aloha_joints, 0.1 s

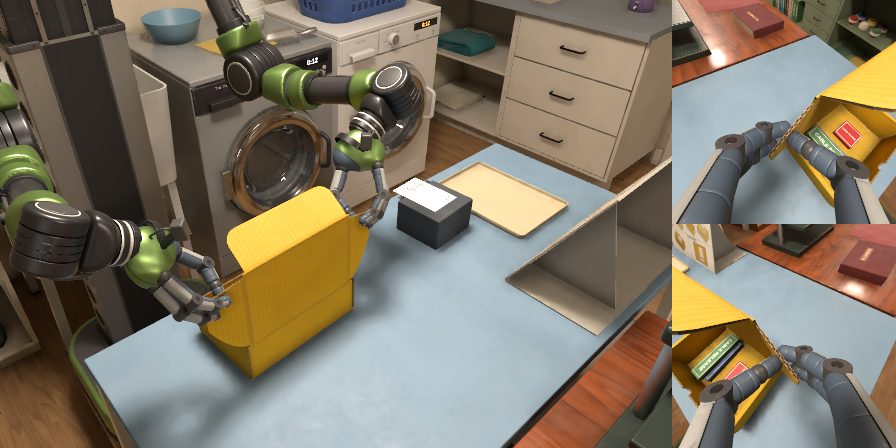R joints 4 25 76 59 -103 37, 680 -99 184, 51 50 -70, 70 -71 0, 0, tips 0 -10 142, 12 2 144, -12 12 145. L joints 14 21 82 59 -106 38, 665 189 185, 56 -44 -71, -62 -79 0, 2, tips 0 12 143, 12 -1 144, -12 -13 145. Torso joints 697. Base. Camera 1223 -335 737, -62 52 -59, 65 76 -1
[0.237, 0.373, 1.425, 1.034, -1.856, 0.655, 0.01, 0.000, 0.012, 0.143, 0.012, -0.001, 0.144, -0.012, -0.013, 0.145, 0.075, 0.431, 1.335, 1.024, -1.797, 0.651, 0.00, 0.000, -0.010, 0.142, 0.012, 0.002, 0.144, -0.012, 0.012, 0.145, 0.697, 0.000, 0.000, 0.000]

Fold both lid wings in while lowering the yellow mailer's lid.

[0.230, 0.330, 1.489, 1.032, -1.804, 0.714, 0.00, 0.000, -0.004, 0.135, 0.012, 0.010, 0.138, -0.012, 0.002, 0.139, 0.067, 0.388, 1.401, 1.020, -1.745, 0.713, 0.00, 0.000, 0.008, 0.134, 0.012, -0.011, 0.137, -0.012, -0.003, 0.138, 0.697, 0.000, 0.000, 0.000]
